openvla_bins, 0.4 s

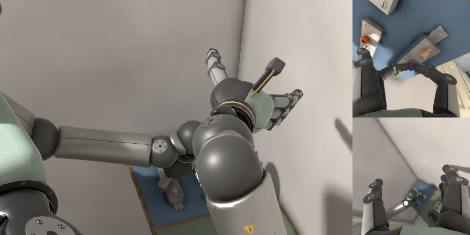R 122 -59 892, 27 -40 88, 83 55 0, 126, tips 0 -75 145, 23 74 147, 0 74 147, -23 74 147. L -16 163 1439, -23 51 83, -61 59 -53, 9, tips 0 14 128, 23 -92 138, 0 -12 130, -23 -93 137. Base. Camera 1902, 1 -74 -67

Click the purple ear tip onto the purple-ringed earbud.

128 128 128 128 128 128 255 128 128 128 128 128 128 128 128 128 128 128 128 128 129 128 128 128 128 13 128 128 128 128 129 130 128 127 129 128 128 128 128 128 128
